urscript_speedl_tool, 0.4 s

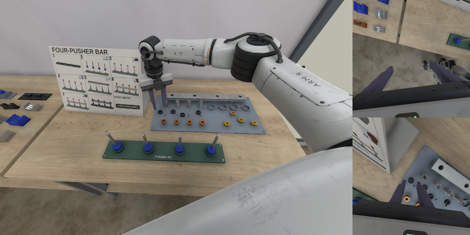R -82 428 437, 0 100 0, 92 0 38, 38. L -526 223 74, 0 100 0, 94 0 34, 128. Base. Head -20 50. Camera 480, 0 77 64, 100 0 0

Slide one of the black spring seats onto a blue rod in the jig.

speedl(in_tool([0.001, -0.002, 0.081, 0.00, 0.00, -0.02]), a=5) # right
rq_move(179) # right
speedl(in_tool([0.000, 0.000, 0.000, 0.00, 0.00, 0.00]), a=5) # left
rq_move(0) # left
set_base([0.000, 0.000, 0.000])
set_head([0.00, 0.00])
